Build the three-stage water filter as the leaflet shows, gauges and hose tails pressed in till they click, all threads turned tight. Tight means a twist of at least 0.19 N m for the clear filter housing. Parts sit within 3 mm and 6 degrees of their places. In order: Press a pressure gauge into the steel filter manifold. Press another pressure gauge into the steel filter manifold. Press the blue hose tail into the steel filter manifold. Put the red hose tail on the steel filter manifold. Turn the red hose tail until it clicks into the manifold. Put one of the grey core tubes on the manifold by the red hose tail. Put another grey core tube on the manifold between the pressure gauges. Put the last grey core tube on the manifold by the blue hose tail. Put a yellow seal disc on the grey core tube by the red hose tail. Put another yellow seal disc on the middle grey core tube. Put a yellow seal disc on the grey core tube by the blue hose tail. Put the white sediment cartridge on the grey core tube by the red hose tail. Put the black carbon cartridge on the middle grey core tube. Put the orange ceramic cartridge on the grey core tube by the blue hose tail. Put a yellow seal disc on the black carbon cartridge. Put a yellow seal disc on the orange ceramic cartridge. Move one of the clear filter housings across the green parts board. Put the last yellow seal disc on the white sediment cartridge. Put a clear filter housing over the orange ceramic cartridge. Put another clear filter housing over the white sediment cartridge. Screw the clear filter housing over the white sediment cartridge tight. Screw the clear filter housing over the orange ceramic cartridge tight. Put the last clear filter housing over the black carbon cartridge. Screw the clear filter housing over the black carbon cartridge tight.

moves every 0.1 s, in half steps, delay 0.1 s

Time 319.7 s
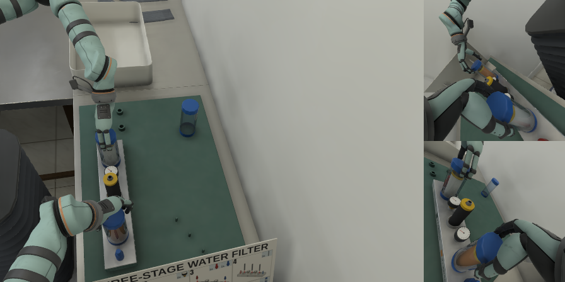C553 R467698329500600498564501576065t512500605i518578605m503578606e435635242 L452698390499600502469498595064t513499605i518422605m503423605e406633467

R504496499502412500500 L498498500500416498500e498510502
R500496502502408500500 L500498500500410498500
R498496502502402502500t500503500i500495500m500496500 L502496500500404498500t500497500i500505500m500504500
R496496503500400502500t500504500i500494500m500495500 L502494500500402498500t500495500i500506500m500505500
R496496503500402500500t500504500i500494500 L500494500502404498500m500505500
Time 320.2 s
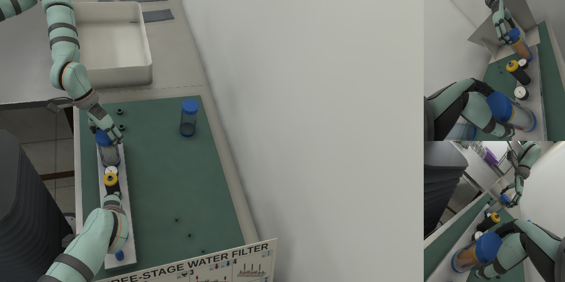C553 R468698329500600500481500598064t513501605i517577605m503578606e438638246 L452698389499600500408499540064t513499605i518423605m504422605e407632466

R498496500500410500500t500504500i500494500m500495500e545514559 L500496500502412498500t500496500i500506500m500505500
R496496501500422500500t500504500i500499500m500495500 L498498500502426498500t499496500i499501500m500505500
R496496501500446500500t500504500m500495500 L498496502502448500500t499496500m500505500
R496496501498468500500t500501500m500501500 L496496501502468500500t500499500i499502500m499500500
R496496499498484498500t500504500i500495500m500499499 L496496499502484500500t501494500i500506500m500501500
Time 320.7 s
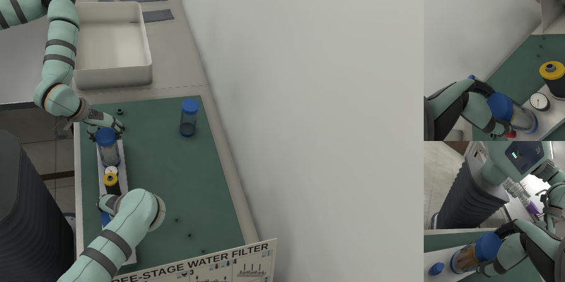C553 R468698329500600501418499558054t513506605i517573605m503572606e448642259 L453698389500600499405499468054t513495605i518428605m504429605e418630451

Rt500509500i500492500m500497499 Lt502489500i500510500m500503500
Rt500514499i500489500m500494499 L496496501500500500500t502486499i500511499m500505499
hold
R498498500500504500500t501513499i500489500m501494500 L496498501500504500500t501486499i499511499m500505499
R498498500500516500500m501494499 L496498501500514500500
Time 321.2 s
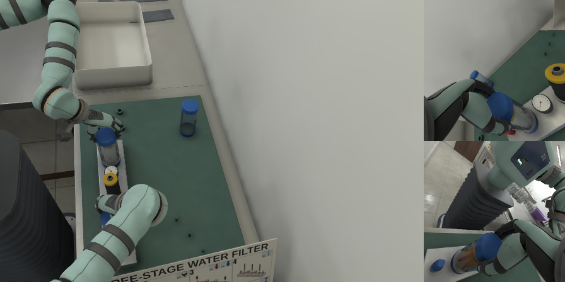C553 R468698329500600500415500552051t513508605i518572605m503571605e449642260 L453698389500600500407500462051t513493605i518429605m503429605e419629450

R496498501500532500500 L498498500500530500500
R496498501500554500500t501513499 L496498501500552500500
R498498500500574500500 L496498501500572500500
R498498498500590498500 L496498501498586500500e450516561
R498498498500598498500 L496498501498594500500
